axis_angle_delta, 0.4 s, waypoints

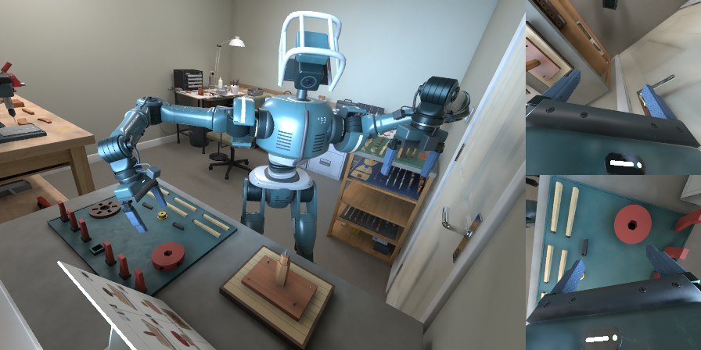R 347 -467 118, 7 35 -93, 98 -20 0, 110. L 399 220 320, 0 0 -100, 0 100 0, 110. Base. Camera 943 -261 575, -88 15 -46, 11 99 10

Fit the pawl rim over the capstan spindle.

right position: -9.7 -11.5 -2.8; rotation: 0.98 -0.17 0.05 7.6
